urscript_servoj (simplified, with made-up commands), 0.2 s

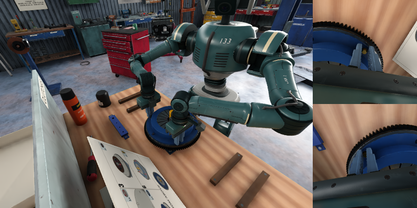R joints 65 33 -73 104 -109 97 164, 433 -115 89, 0 0 -100, -99 13 0, 10. L joints 76 30 -86 98 -103 89 153, 456 102 86, 1 1 -100, 100 -8 1, 16. Torso joints 484. Base. Camera 777 347 593, -52 -61 -60, -74 68 -5
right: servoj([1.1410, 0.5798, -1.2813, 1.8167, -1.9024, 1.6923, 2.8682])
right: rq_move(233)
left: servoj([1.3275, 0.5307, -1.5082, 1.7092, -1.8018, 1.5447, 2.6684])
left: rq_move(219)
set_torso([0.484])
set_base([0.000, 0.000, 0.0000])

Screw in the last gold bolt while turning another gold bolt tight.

right: servoj([1.1405, 0.5819, -1.2812, 1.8194, -1.9017, 1.6934, 2.8675])
right: rq_move(255)
left: servoj([1.3268, 0.5312, -1.5074, 1.7121, -1.8033, 1.5440, 2.6749])
set_base([0.000, 0.000, 0.0001])
